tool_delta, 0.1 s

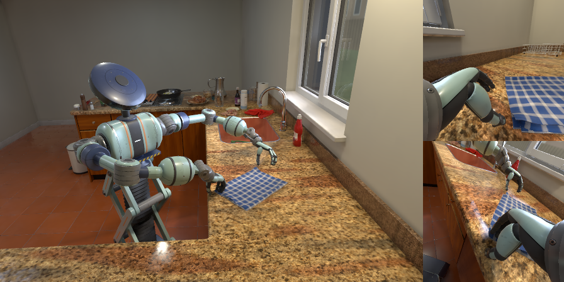R -13 752 1120, -8 99 13, 75 -3 66, 36, tips 15 21 124, 21 73 125, 4 72 126, -12 73 121. L 289 729 1353, -10 80 -60, -84 26 48, 70, tips 15 -4 125, 21 -89 125, 4 -89 125, -13 -90 122. Camera 771, -1 39 92, 100 3 0

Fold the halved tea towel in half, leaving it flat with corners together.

R500499505501501500503t500500500m499505501r500500500 L498499501501506499501t500500500i500500500m500500500r500500500
